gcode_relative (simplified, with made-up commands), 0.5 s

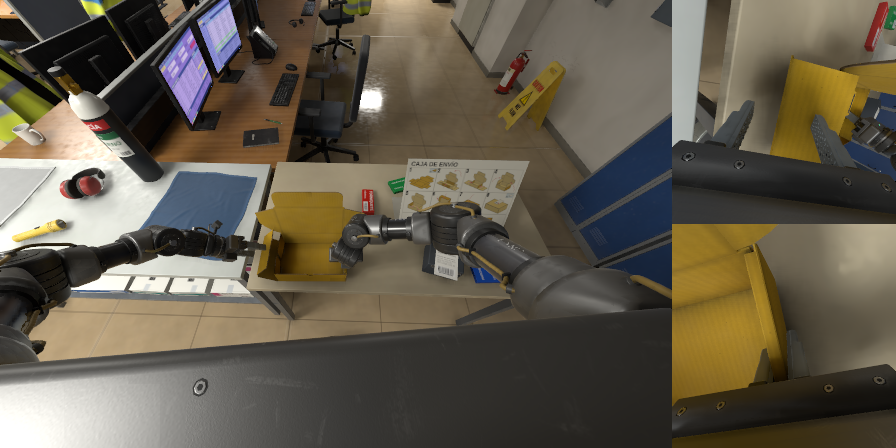R 474 -66 22, 34 -3 -94, -9 -100 0, 9. L 501 253 73, 18 -68 -71, -6 -73 68, 70. Base. Head -4 57. Camera 117 -4 813, 54 -4 -84, -8 -100 0

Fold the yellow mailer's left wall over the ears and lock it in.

T1 G91 G1 X0.0 Y0.0 Z0.0 A0.0 B0.0 C0.0 S0.0
T2 G91 G1 X-5.7 Y-65.9 Z16.1 A1.7 B-3.2 C2.6 S59.5
